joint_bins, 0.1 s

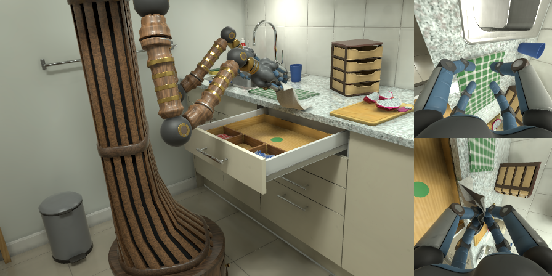R joints -88 -20 57 136 3 -66 62, 607 -27 1049, 78 37 -52, 63 -48 61, 7, tips 0 -15 176, 10 0 174, 2 11 175, -11 -3 175. L joints 27 1 -12 134 -5 -100 -128, 588 407 1013, 52 24 -82, 23 89 40, 55, tips 0 37 179, 37 0 179, 0 -38 179, -38 0 179. Torso joints 455. Base. Camera 108 -1552 1413, 9 93 -35, 99 -12 -8

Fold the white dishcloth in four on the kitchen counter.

131 137 133 131 134 117 116 0 128 130 126 126 128 126 128 125 126 130 128 126 128 128 128 128 128 128 128 72 128 128 128 128 128 128 128 128 128 128 128 128 128 128 128 128
